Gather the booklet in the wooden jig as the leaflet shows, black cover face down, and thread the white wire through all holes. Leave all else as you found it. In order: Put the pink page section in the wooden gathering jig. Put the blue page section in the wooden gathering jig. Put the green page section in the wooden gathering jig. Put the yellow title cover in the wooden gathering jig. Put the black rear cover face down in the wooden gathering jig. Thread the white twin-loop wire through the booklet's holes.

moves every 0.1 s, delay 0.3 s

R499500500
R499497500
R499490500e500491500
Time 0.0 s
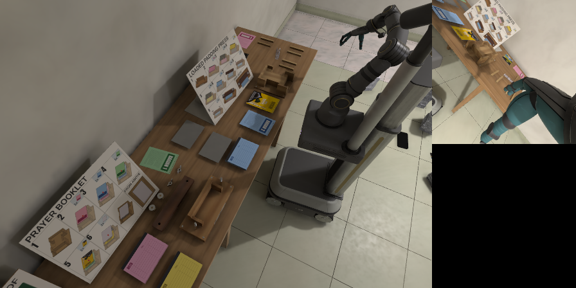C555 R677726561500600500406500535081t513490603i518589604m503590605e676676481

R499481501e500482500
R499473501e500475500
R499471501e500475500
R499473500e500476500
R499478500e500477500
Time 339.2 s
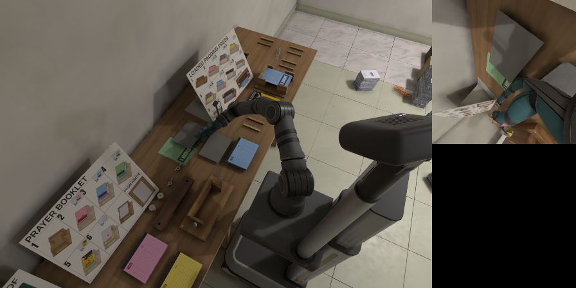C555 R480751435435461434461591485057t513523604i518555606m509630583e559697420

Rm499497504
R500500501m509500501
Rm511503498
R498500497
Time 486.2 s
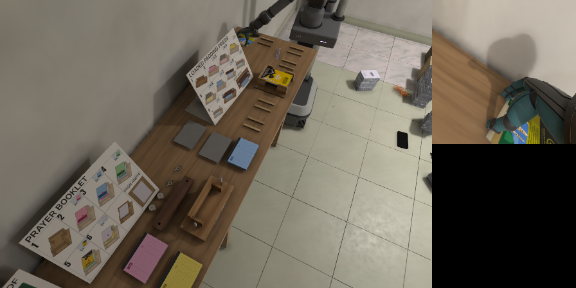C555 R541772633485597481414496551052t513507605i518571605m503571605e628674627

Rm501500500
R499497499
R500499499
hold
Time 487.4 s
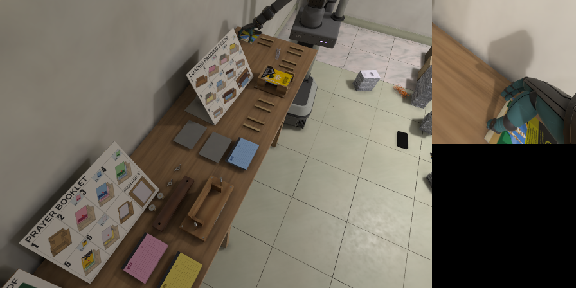C555 R545770639486597480410497544052t513507605i518571605m504571605e631671629

R505475510498521492500t500510500i500489500m500489500e500472544
R509472519497531489500t500511500i500488500m500488500
R512480526496534487500t500511500i500489500m500489500
R516489529494537486500t500504500i500494500m500495500
R517493530492537487500t500504500m500497500
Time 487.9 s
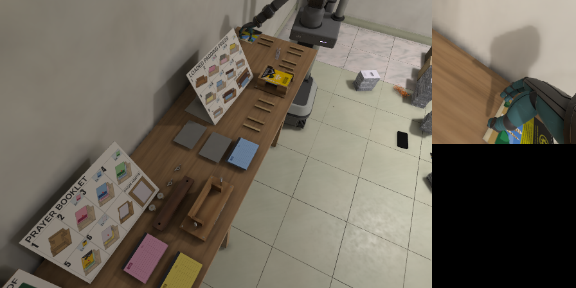C555 R546767640489597480416501554042t513511605i518566606m504566605e631666636

R518494531490538489500t500501500i500498500
R518495532489538490500t500506499i500496499m500497499
R518495532488538491500t500502500i500499500m500499500
R518495532487537492500t500502500i500501500
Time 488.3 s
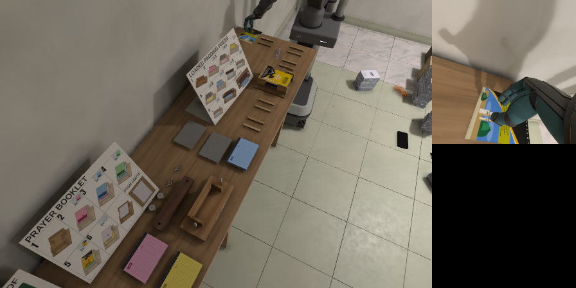C555 R551761649494597478444515582024t513520605i518556606m504557605e630661647

R518495532486537494500
R518495532486537497500
R519495532486537499500
R518495529487535500500
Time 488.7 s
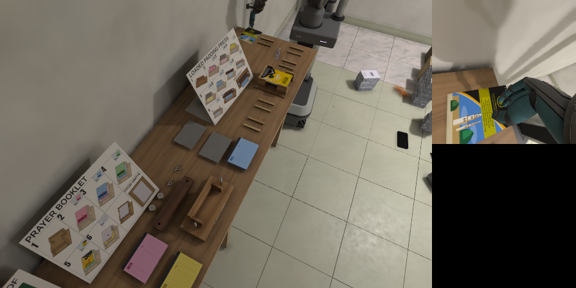C555 R558759662491593466498534594019t513523605i518554605m504555605e629660652

R513497520491524500500
hold
hold
hold
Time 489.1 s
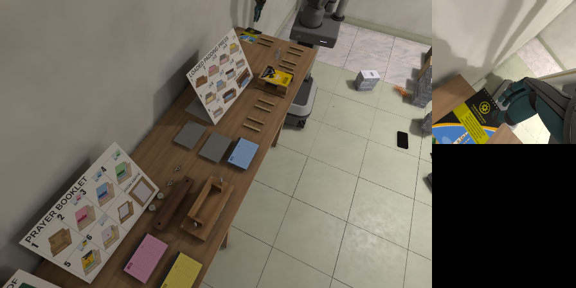C555 R564757674475586457540550577019t513524605i518555605m504555605e631658659

R500513498497500502500
R501526496494500504500
R501534495492500506500
R502534495491500506500
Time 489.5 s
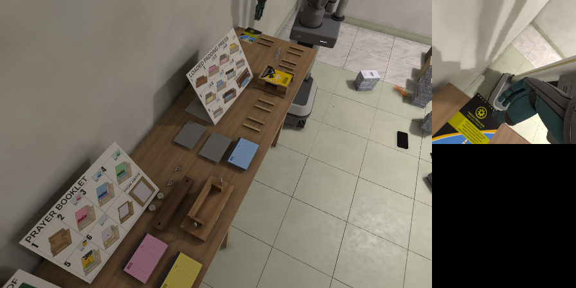C555 R566756676470585456547553570019t513524605i518555605m504555605e631657660

R501529496489500507500
R500522497488500508500
R498513497490500508500
R497507496492500507500
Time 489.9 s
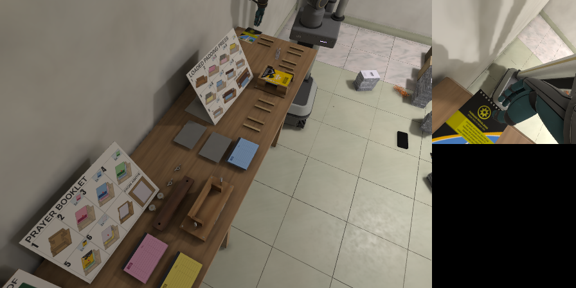C555 R566765675466580450544561566019t513524605i518555605m504555605e626660660

R496504494495500504500
R496501493496500502500
R496496495
R498492497
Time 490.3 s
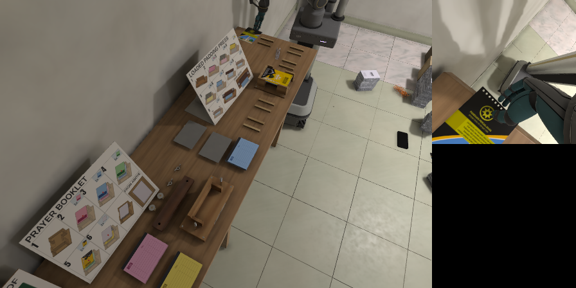C555 R565773673459567439538574556019t513524605i518555605m504555605e622661664

R498486497502500499500
R498480496504500498500
R496475494505500497500
R495472492506500496500
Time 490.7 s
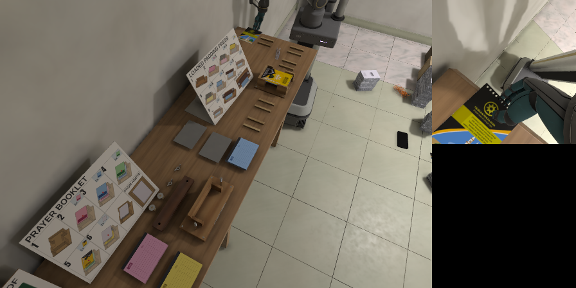C555 R564773671458564436536576553019t513524605i518555605m504555605e622661665

R493470490506500496500
R492468488507500495500
R490468486507500495500
R489470484507500495500
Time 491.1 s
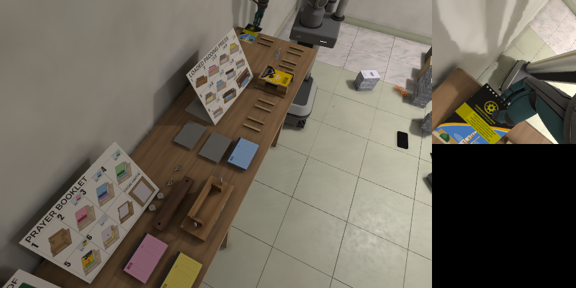C555 R563764670460569440539572557019t513524605i518555605m504555605e628658663

R488473483507500495500
R487475482506500496500
R487477480506500496500
R487480480506500496500
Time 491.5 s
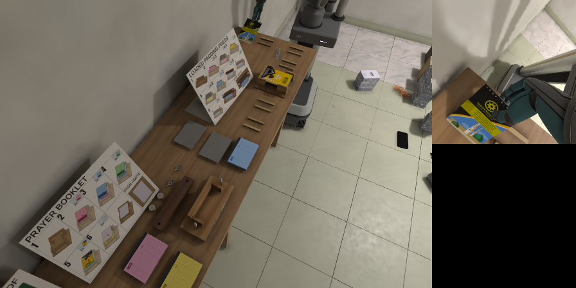C555 R560753665464577447543564564019t513524605i518555605m504555605e633657661

R491487485
R495494492502499498500
hold
R500500500500500500500
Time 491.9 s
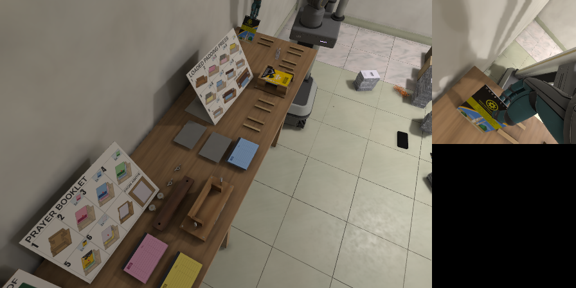C555 R556744658468583454546556569019t513524605i518555605m504555605e632658658

hold
hold
R499502498t500503500i500497500m500497500
R497505496t500505500i500495500m500495500
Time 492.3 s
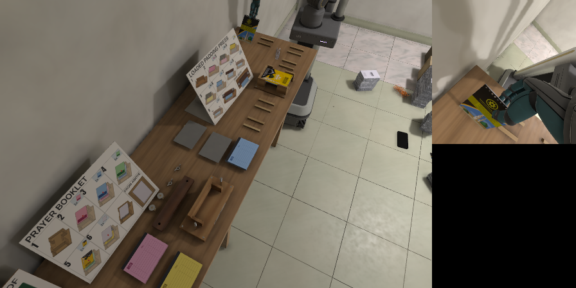C555 R555742657470584455547554570019t513524605i518555605m504555605e631658657

R497506495t500505500i500495500m500495500
R497505496500501500500t500505500i500494500m500494500
Rt500505500i500494500m500494500
Rt500505500i500494500m500494500
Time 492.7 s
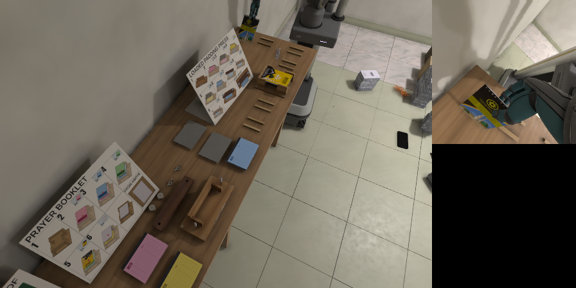C555 R554743656470584455547554570014t513526605i518553605m504553606e630658656

Rt500505500i500494500m500494500
R500497499t500504500m500498500
R502480495499499500500t500505498i500497498m500499498
R504460488499498501500t500509496i499495497m500498497
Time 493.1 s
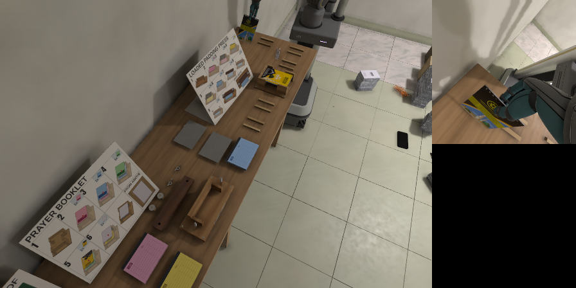C555 R554745655469584455547554569002t513532605i518546606m504546606e629659656

R510446473498496502500t501512495i499494497m500496498
R515445459497495502500t501511496
R518463448497495502500i499493497
R519485445496495502500m500496498
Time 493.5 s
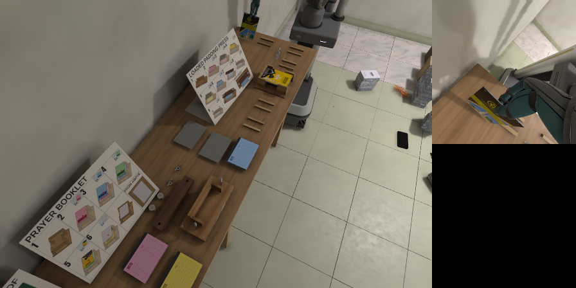C555 R554738653469583454546555569000t513533605i518544605m504545605e632657657

R520500444496494502500
R520503444496494502500
R520503444496494502500
R520503444496495502500
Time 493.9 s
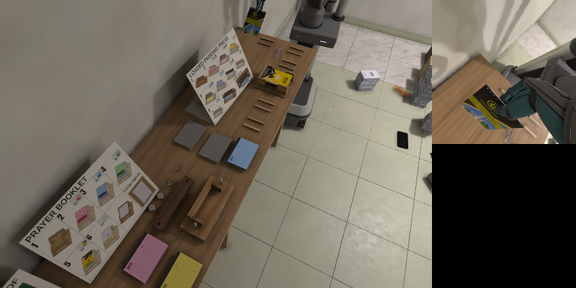C555 R561723636469581449540559570000t513534604i517544605m504544605e641655661

R520504445496495502500
R520504445496495502500
R520503445496494502500
R519503445496494502500
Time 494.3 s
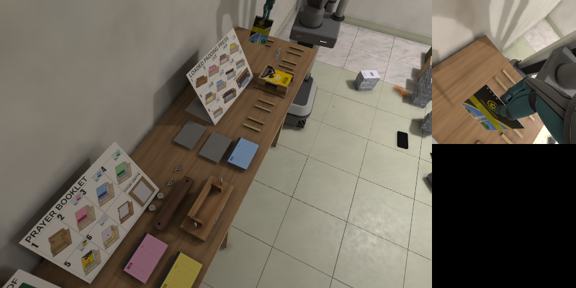C555 R567724618471578444534563570000t513534604i517544605m503544605e643655659

R519500445496495502500
R518498448496495502500
R513497465
R506498484
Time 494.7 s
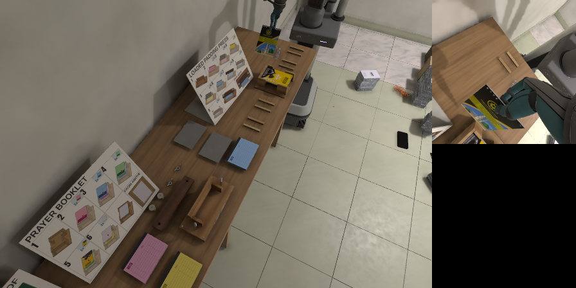C555 R576726595473574438527567569000t513534604i517544605m503544605e642655654

hold
hold
hold
hold
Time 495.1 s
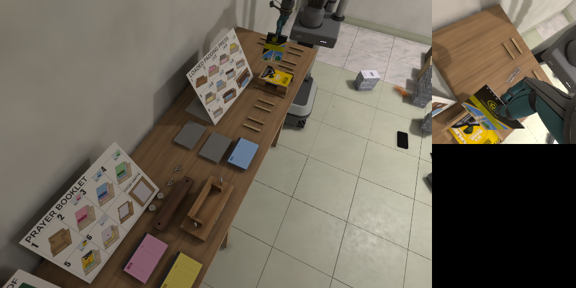C555 R582725581475571435523570568000t513534604i517544605m503544605e642657649

hold
R499499500
hold
hold
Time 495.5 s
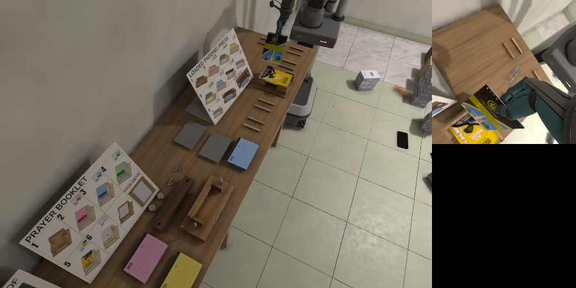C555 R582725581475571434523570567000t513534604i517544605m503544605e642657649

hold
B500501499
B500505494
B499510488
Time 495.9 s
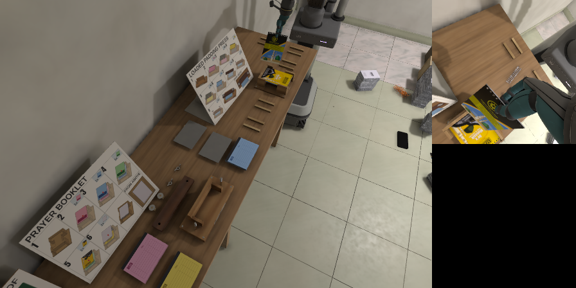C555 R582725581475571434523570567000t513534604i517544605m503544605e642657649

B499516481
B498521474
R500500500 B498526468
B498531462
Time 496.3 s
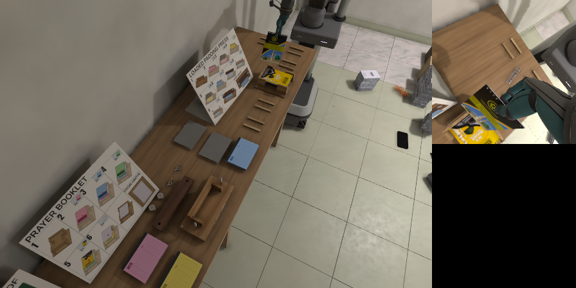C555 R582725582473571435524570567000t513534604i517544605m503544605e643657649

B499537456
B499541449
Rt500510496i500494498 B498546444
B498550439
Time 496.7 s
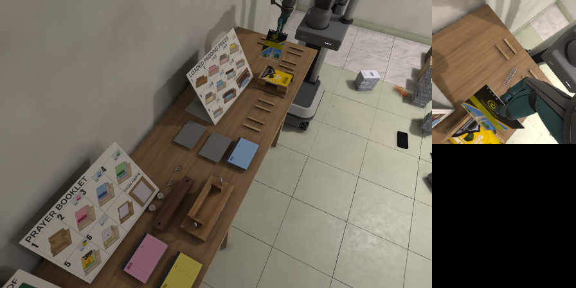C555 R583725586468571437530570565000t513534604i517544605m503544605e650657647

B498554435
B499557430
B499560426
B499563423
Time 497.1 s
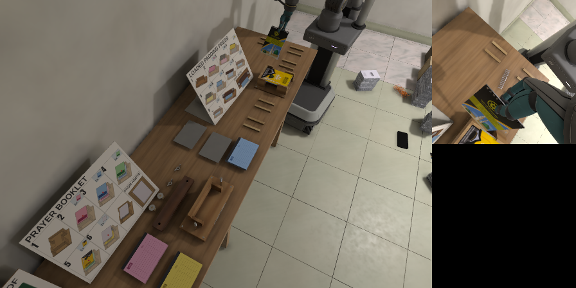C555 R587725594457571444541570558000t513534604i517544605m503544605e663657642

B499565420
B499567417
B499569415
B499571414
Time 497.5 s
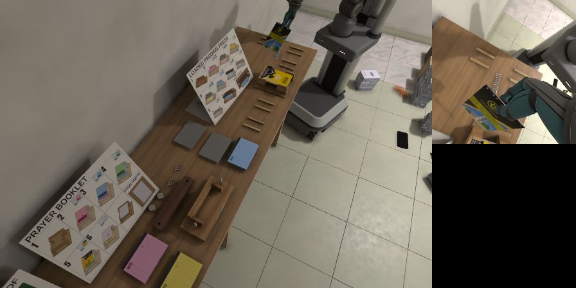C555 R592725601447571453551570549000t513534604i517544605m503544605e677657633

B499572413
B500572413
B500571413
B499571413
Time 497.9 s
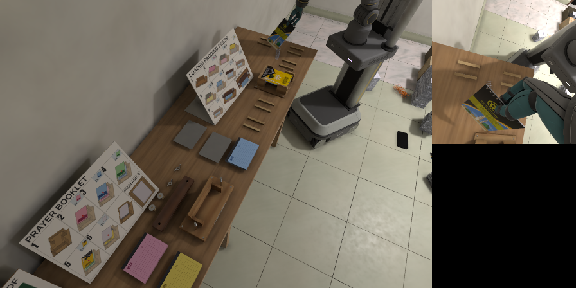C555 R602725609436571470563570533000t513534604i517544605m503544605e691657618

B499570414
B499569416
B499567419
B499564421
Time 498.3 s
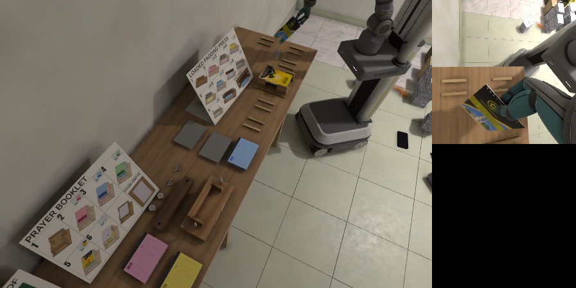C555 R613725614431571487569570516000t513534604i517544605m503544605e702657600

B499562424
B499559428
B499556432
B499552436
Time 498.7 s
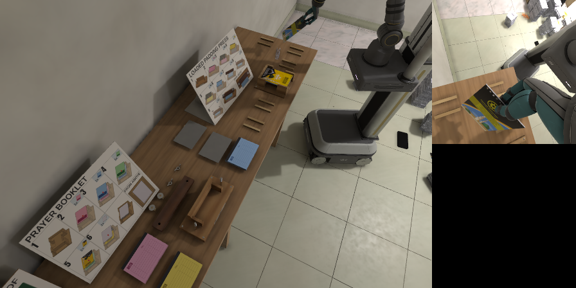C555 R624725615430571504571570499000t513534604i517544605m503544605e707657581

B498548441
B498543447
B498539452
B499535458
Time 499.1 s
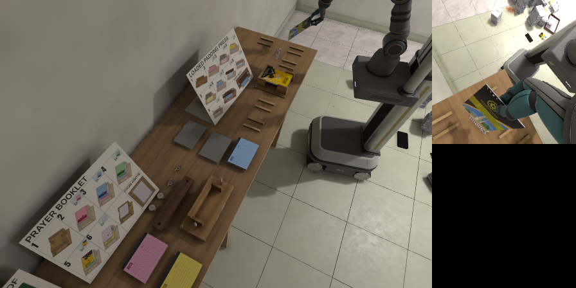C555 R633725615432571518570570485000t513534604i517544605m503544605e708657564

B499530464
B499524470
B498518477
B499513483
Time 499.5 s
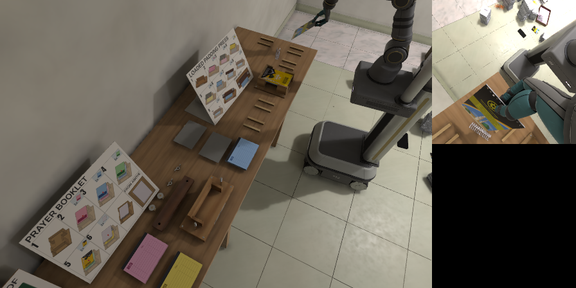C555 R639725613435571527567570476000t513534604i517544605m503544605e706657553

B499508490
hold
hold
hold
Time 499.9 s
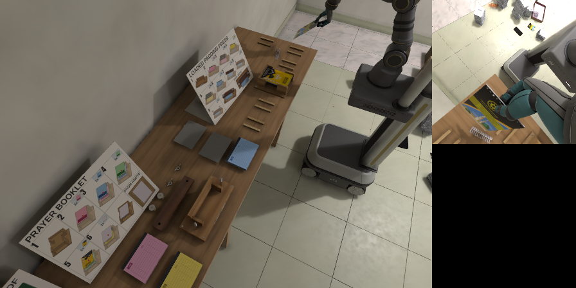C555 R642725613437571531565570472000t513534604i517544605m503544605e705657547

hold
R491499489506491494500
R483497479512482487500
R477491471516476483500
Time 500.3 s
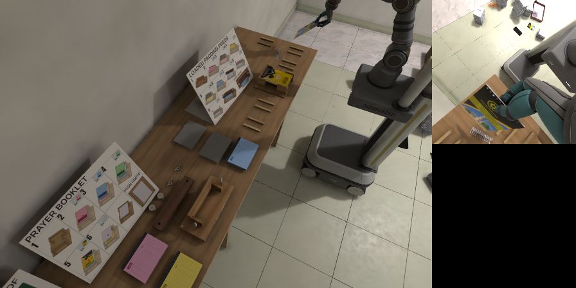C555 R642725613437571531565570471000t513534604i517544605m503544605e705657547

R476485470517475483500
R476483470517474484500
R476485470517473484500
R477488470518473485500
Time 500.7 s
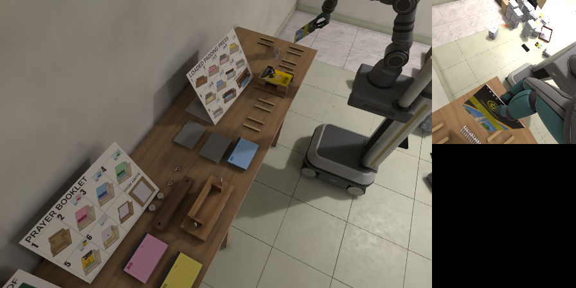C555 R637723605442576528579561497000t513534604i517544605m503544605e704657544

R477490471518472485500
R477492470518472486500
R477494470517471486500
R477496470518471487500
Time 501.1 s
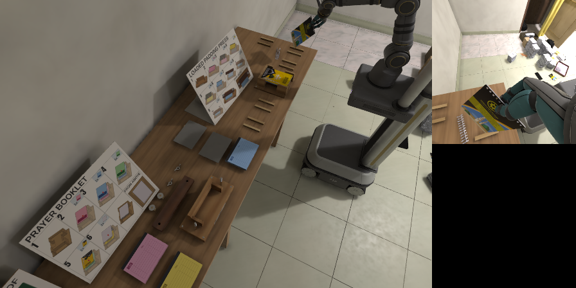C555 R628718593448581527583541538000t513534604i517544605m503544605e703656540

R477497470518470487500
R477498471518470488500
R478500471518470488500
R478502471518470489500
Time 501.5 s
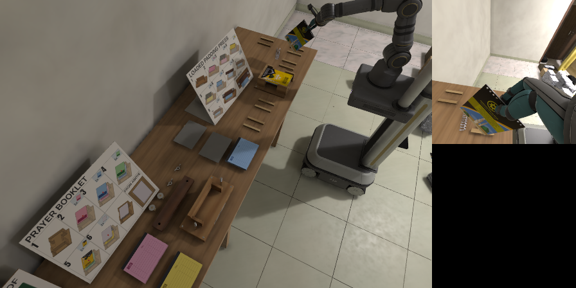C555 R620716582452583528566514573000t513534604i517544605m503544605e702656536

R478503470518469489500
R478504470518469489500
R478506470518468490500
R478507471518468490500
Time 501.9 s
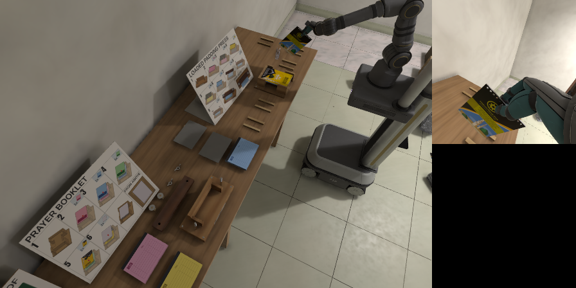C555 R612716571454584529533485593000t513534604i517544605m503544605e701657533

R478508470518468491500
R478509471519468491500
R478510471519468492500
R478507471519468492500
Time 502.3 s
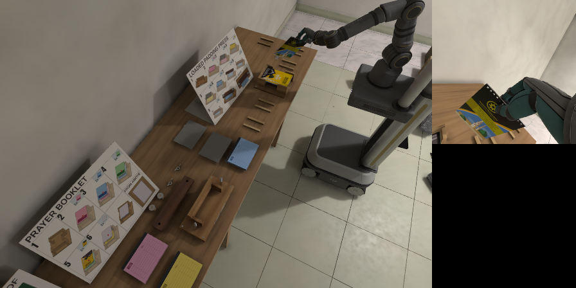C555 R603718559453583530490461592000t513534604i517544605m503544605e701657531

R478504471519468493500
R479501471520467493500
R480499473519469494500
R487499483513479496500
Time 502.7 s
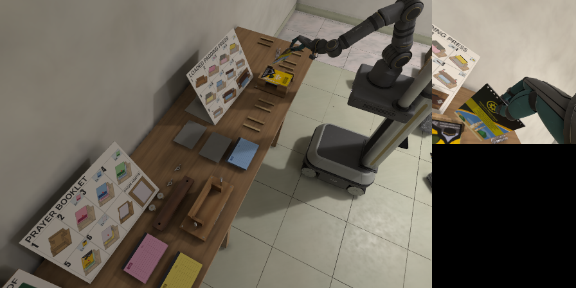C555 R595721547450581531451444567000t513534604i517544605m503544605e699657530

R494499493
hold
hold
hold
